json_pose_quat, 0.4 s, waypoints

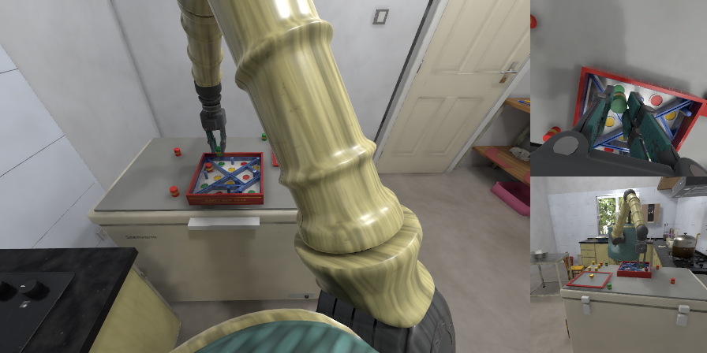R 749 -388 964, 0 0 -100, -69 -73 0, 24. Base. Head -43 40. Camera 113 -58 1386, 57 -52 -64, -68 -74 0
{"arm": {"position": [0.749, -0.388, 0.964], "rotation": [0.001, -0.929, 0.370, -0.002], "gripper": 0.024}, "base": [0.000, 0.000, 0.000], "head": [-0.742, 0.696]}

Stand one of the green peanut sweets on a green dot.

{"arm": {"position": [0.748, -0.388, 0.958], "rotation": [0.002, -0.928, 0.372, 0.000], "gripper": 0.022}}
